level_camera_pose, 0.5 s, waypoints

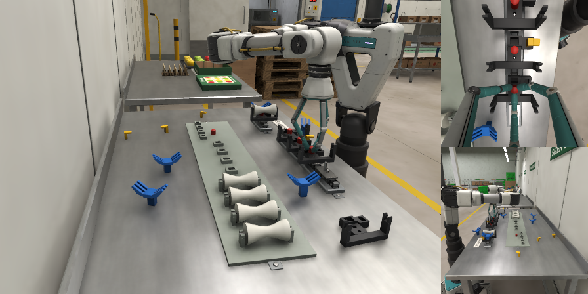R 271 372 955, 2 100 -1, 94 -2 -33, 12, tips 0 -13 199, 11 6 198, -11 6 199. Base. Camera 438, 1 37 93, 100 -2 0
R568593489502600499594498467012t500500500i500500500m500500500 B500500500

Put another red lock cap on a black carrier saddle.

R568593489502600499594498467000t500499500i499500500m500500501
